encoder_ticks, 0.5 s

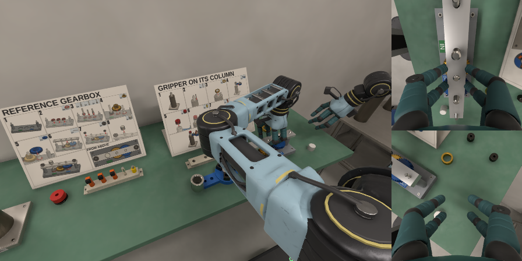R joints 53 90 -65 130 -103 52 -81, 438 -279 110, 41 27 -87, 55 -84 0, 39, tips 19 -28 131, 19 28 131, -19 28 131, -19 -28 131. L joints 78 8 -86 85 -102 91 75, 440 -42 89, 0 0 -100, 100 -2 0, 27, tips 19 21 130, 19 -23 131, -19 -22 131, -19 21 130. Torso joints 655. Base. Camera 71 406 588, 70 -27 -66, -38 -93 -3
2645,3068,1312,3522,880,2638,1127,39,19,-28,131,19,28,131,-19,28,131,-19,-28,131,2936,2144,1073,3019,889,3089,2905,27,19,21,130,19,-23,131,-19,-22,131,-19,21,130,655,0,0,2048

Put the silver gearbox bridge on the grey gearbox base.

2645,3068,1312,3522,880,2638,1127,40,19,-28,131,19,28,131,-19,28,132,-19,-28,132,2938,2145,1075,3021,891,3091,2905,40,19,29,131,19,-30,131,-19,-30,131,-19,29,131,655,0,0,2048
